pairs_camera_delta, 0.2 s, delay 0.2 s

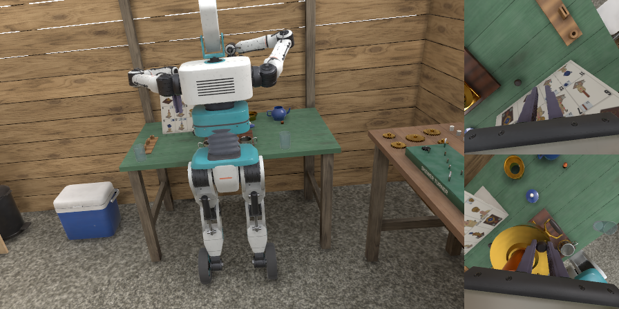R 20 -354 2047, 10 89 44, 67 27 -70, 27. L -342 -281 2259, 10 89 44, -86 -15 49, 19. Base. Camera 1619, -10 -89 -45

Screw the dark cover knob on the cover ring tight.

R: position x=+0 y=+0 z=+0 rotation rx=+0.0 ry=+0.1 rz=+0.1 grip=+15 | base forward=+0 left=+0 turn_left=+0.0
